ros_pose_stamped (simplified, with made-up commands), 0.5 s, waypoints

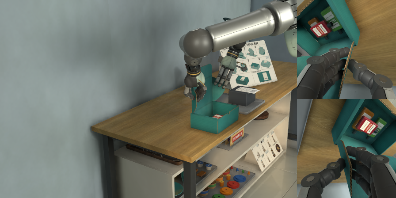R 514 -79 920, 20 41 -89, -58 79 23, 0, tips 0 -9 144, 23 6 147, 0 6 146, -23 5 147. L 512 160 920, 21 -40 -89, 55 80 -23, 0, tips 0 10 144, 23 -2 146, 0 -5 147, -23 -8 146. Base. Camera -379 1564 1473, 61 -73 -32, -78 -63 -4
right_pose: {position: {x: 0.5136, y: -0.0788, z: 0.9202}, orientation: {x: -0.280, y: 0.931, z: 0.169, w: 0.161}}
right_gripper: {position: 0.0000}
right_thumb: {thumb_x: 0.0000, thumb_y: -0.0090, thumb_z: 0.1443}
right_index: {index_x: 0.0230, index_y: 0.0062, index_z: 0.1465}
right_middle: {middle_x: 0.0000, middle_y: 0.0062, middle_z: 0.1459}
right_ring: {ring_x: -0.0230, ring_y: 0.0053, ring_z: 0.1465}
left_pose: {position: {x: 0.5118, y: 0.1599, z: 0.9204}, orientation: {x: 0.265, y: 0.936, z: -0.166, w: 0.160}}
left_gripper: {position: 0.0000}
left_thumb: {thumb_x: 0.0000, thumb_y: 0.0097, thumb_z: 0.1442}
left_index: {index_x: 0.0230, index_y: -0.0025, index_z: 0.1463}
left_middle: {middle_x: 0.0000, middle_y: -0.0050, middle_z: 0.1469}
left_ring: {ring_x: -0.0230, ring_y: -0.0081, ring_z: 0.1459}
base: {forward: 0.0000, left: 0.0000, turn_left: 0.000}

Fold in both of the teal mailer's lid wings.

right_pose: {position: {x: 0.5017, y: -0.0613, z: 0.9162}, orientation: {x: -0.053, y: 0.949, z: 0.242, w: 0.195}}
right_gripper: {position: 0.0001}
right_thumb: {thumb_x: 0.0000, thumb_y: 0.0102, thumb_z: 0.1341}
right_index: {index_x: 0.0230, index_y: -0.0064, index_z: 0.1399}
right_middle: {middle_x: 0.0000, middle_y: -0.0029, middle_z: 0.1416}
right_ring: {ring_x: -0.0230, ring_y: -0.0093, ring_z: 0.1397}
left_pose: {position: {x: 0.5011, y: 0.1414, z: 0.9151}, orientation: {x: 0.045, y: 0.950, z: -0.235, w: 0.199}}
left_thumb: {thumb_x: 0.0000, thumb_y: -0.0105, thumb_z: 0.1341}
left_index: {index_x: 0.0230, index_y: 0.0080, index_z: 0.1412}
left_middle: {middle_x: 0.0000, middle_y: 0.0079, middle_z: 0.1408}
left_ring: {ring_x: -0.0230, ring_y: 0.0038, ring_z: 0.1410}
base: {forward: 0.0000, left: -0.0001, turn_left: 0.000}
